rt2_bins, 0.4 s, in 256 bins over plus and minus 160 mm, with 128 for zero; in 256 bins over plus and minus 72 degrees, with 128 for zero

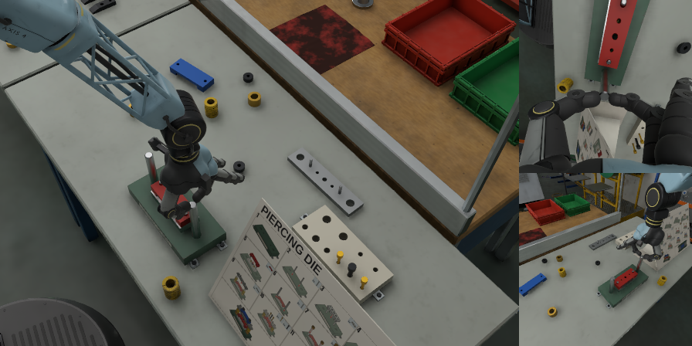R 576 -98 1015, 0 0 -100, 93 37 0, 12, tips 0 -20 156, 30 119 162, 0 15 158, -30 119 162. Base. Camera 389 -820 2118, 26 54 -80, 90 -43 0

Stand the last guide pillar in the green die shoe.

0 128 128 117 128 128 128 255 128 128 128 128 128 128 128 128 128 128 128 128 128 128 128
